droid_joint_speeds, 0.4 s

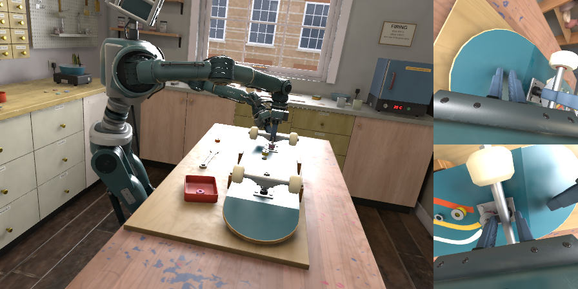R joints 100 31 -114 60 -72 79 50, 594 -266 111, -1 0 -100, 42 91 0, 33. L joints 74 -12 -79 32 -94 43 -150, 641 -170 70, 35 -60 -72, -20 -80 57, 12. Torso joints 417. Base. Camera 48 -1445 492, 24 91 -32, 97 -22 10

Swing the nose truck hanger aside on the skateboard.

[0.00, 0.00, 0.00, -0.01, 0.00, 0.00, 0.00, 1.00, 0.00, 0.00, 0.00, 0.00, 0.00, 0.00, 0.00, 0.89, 0.000, 0.000, 0.000, 0.000]
